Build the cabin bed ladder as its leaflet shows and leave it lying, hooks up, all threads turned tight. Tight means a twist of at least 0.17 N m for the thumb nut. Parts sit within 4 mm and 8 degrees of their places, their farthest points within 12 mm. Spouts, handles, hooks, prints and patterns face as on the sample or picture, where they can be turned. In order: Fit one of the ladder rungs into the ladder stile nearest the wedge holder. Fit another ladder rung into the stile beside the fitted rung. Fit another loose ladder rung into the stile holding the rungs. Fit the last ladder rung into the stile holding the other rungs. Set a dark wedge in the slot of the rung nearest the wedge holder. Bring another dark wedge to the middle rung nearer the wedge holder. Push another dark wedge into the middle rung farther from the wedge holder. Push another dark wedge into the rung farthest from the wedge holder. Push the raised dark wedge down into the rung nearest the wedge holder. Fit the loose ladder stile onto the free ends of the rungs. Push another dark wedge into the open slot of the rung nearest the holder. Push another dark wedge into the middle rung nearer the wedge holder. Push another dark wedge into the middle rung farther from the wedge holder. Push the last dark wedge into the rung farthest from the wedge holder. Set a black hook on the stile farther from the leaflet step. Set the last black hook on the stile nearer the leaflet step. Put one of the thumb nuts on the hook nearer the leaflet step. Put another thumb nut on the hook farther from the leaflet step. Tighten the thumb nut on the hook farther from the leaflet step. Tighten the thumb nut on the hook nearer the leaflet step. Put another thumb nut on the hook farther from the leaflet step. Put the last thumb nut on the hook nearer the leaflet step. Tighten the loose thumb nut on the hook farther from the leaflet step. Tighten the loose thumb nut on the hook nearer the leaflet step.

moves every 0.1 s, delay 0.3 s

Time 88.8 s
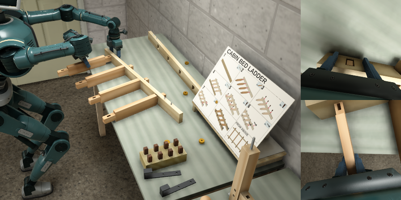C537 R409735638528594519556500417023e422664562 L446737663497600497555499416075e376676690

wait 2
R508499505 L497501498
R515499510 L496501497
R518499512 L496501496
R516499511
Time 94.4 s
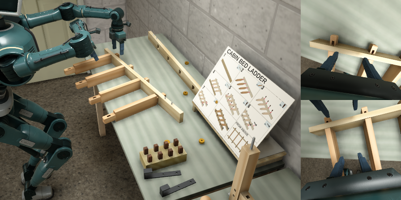C537 R424715624529594519556500417042e428655542 L454717643497600497555499417075e384667668

B500467501
B500470500
R500500500 B500472500
B500476501
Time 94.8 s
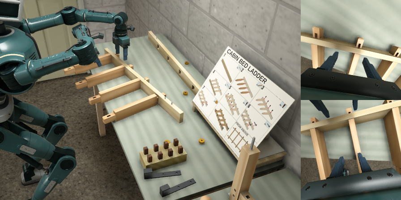C537 R430715609529594519557500418042e434655527 L459717629497600497555499417075e390667654

B500480501
B500484500
B500489500
B500494500
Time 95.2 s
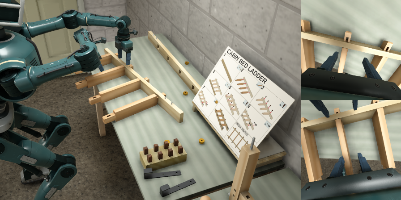C537 R434715597529594519557500418042e438655515 L464717617497600497556499417075e394667642

B503498500
B514500500
B530501500
B544500501
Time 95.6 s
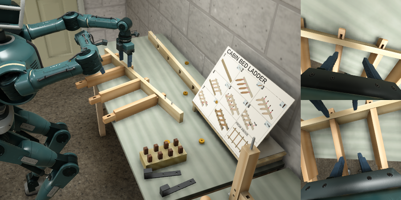C537 R436715592529594519557500418042e441655510 L466717612497600497556499417075e396667637

B550500501
B548500500
B540500500
B526500500
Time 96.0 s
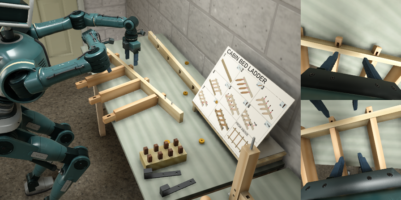C537 R447715597529594519557500418042e451655515 L476717617497600497556499417075e407667641

hold
hold
hold
hold
